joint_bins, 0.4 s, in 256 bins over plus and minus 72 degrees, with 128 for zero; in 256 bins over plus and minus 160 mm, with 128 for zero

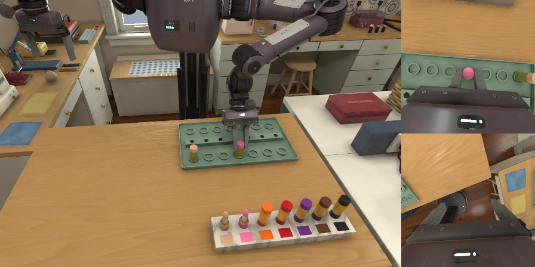R joints -16 140 24 106 -73 45 132, 445 -322 1184, 0 0 -100, 0 -100 0, 110. L joints 100 63 -118 122 -63 -34 -18, 473 276 934, 46 14 -88, 29 -96 0, 25. Torso joints 768. Base. Camera 1072 242 1500, -74 -13 -66, -18 98 1

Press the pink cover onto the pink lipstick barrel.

127 128 128 128 128 128 128 255 135 121 133 113 124 142 123 0 129 128 128 128
